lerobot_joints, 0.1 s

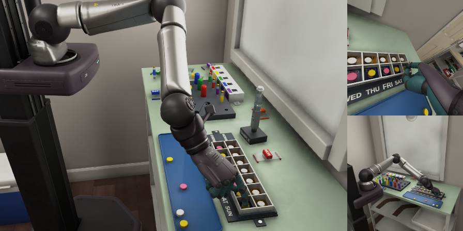R joints -5 82 -63 90 122 45 -74, 558 -326 25, 0 0 -100, 85 -53 0, 0, tips 32 78 95, 29 110 121, 5 40 64, -10 38 59, -22 37 54. Torso joints 791. Base. Camera 494 -868 571, -7 86 -51, 100 8 -1
{"j1.pos": -4.8, "j2.pos": 82.5, "j3.pos": -62.7, "j4.pos": 90.1, "j5.pos": 122.4, "j6.pos": 44.8, "j7.pos": -74.5, "grip.pos": 0, "thumb_x.pos": 32.5, "thumb_y.pos": 77.9, "thumb_z.pos": 94.7, "index_x.pos": 28.9, "index_y.pos": 110.0, "index_z.pos": 121.5, "middle_x.pos": 5.5, "middle_y.pos": 40.3, "middle_z.pos": 64.1, "ring_x.pos": -9.6, "ring_y.pos": 37.5, "ring_z.pos": 58.7, "little_x.pos": -21.8, "little_y.pos": 37.3, "little_z.pos": 54.2, "t1.pos": 791.1, "forward.pos": 0.0, "left.pos": 0.0, "turn_left.pos": 0.0}

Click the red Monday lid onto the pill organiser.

{"j1.pos": -4.9, "j2.pos": 82.2, "j3.pos": -62.8, "j4.pos": 90.1, "j5.pos": 121.8, "j6.pos": 44.7, "j7.pos": -74.0, "grip.pos": 0, "thumb_x.pos": 32.4, "thumb_y.pos": 78.0, "thumb_z.pos": 94.8, "index_x.pos": 29.2, "index_y.pos": 109.4, "index_z.pos": 120.9, "middle_x.pos": 5.5, "middle_y.pos": 39.9, "middle_z.pos": 64.5, "ring_x.pos": -9.6, "ring_y.pos": 37.7, "ring_z.pos": 59.1, "little_x.pos": -21.6, "little_y.pos": 37.3, "little_z.pos": 54.2, "t1.pos": 791.1, "forward.pos": 0.0, "left.pos": 0.0, "turn_left.pos": 0.0}
